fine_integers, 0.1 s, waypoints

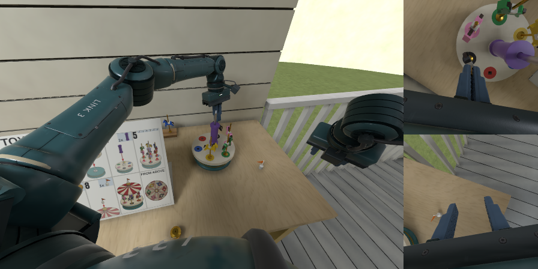R 475 -211 202, 47 -24 -85, -45 -89 0, 46. L 612 140 167, -9 -14 -99, -84 54 0, 3. Base. Head 20 40. Camera 109 29 501, 72 26 -64, 34 -94 0
47458,-21091,20241,28204,-6768,8112,4555,61203,13962,16693,14338,-26239,1249,333,0,0,0,3496,6969

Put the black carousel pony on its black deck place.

47482,-21016,20316,28160,-6766,8221,4555,61203,13961,16495,14107,-26290,1234,2133,-10,16,4,3389,6978
